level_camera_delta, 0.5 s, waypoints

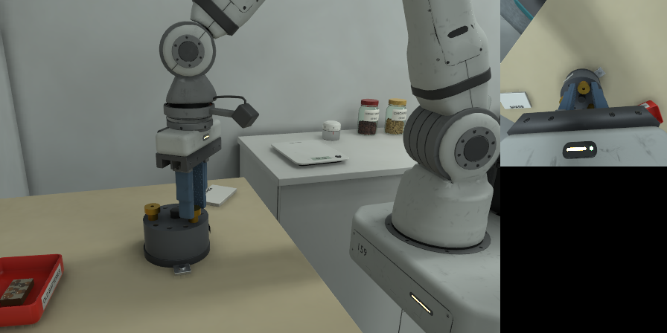R -83 255 571, 0 100 0, -34 0 -94, 29. Base. Camera 343, 0 32 95, 100 -1 0

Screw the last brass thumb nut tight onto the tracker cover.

R500501500500484500485 B500500500
